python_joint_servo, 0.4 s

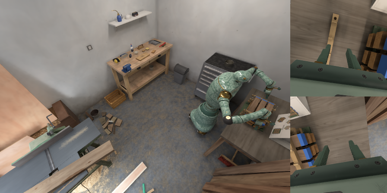R joints 104 65 -69 115 133 -125 -86, 490 -317 1043, 26 0 -97, -1 -100 0, 59. L joints 90 79 -78 124 100 -90 -108, 484 364 927, 37 -1 -93, -1 -100 0, 46. Torso joints 247. Base. Camera 156 -1453 2236, -51 41 -75, 69 72 -8
right.servo_j([1.807, 1.134, -1.201, 2.015, 2.317, -2.185, -1.503])
right.gripper.move(0.059)
left.servo_j([1.570, 1.387, -1.359, 2.156, 1.744, -1.575, -1.890])
left.gripper.move(0.046)
torso.move(0.247)
base.move(0.000, 0.000, 0.000)

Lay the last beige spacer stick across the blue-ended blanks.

left.servo_j([1.490, 1.444, -1.379, 2.096, 1.658, -1.427, -2.038])
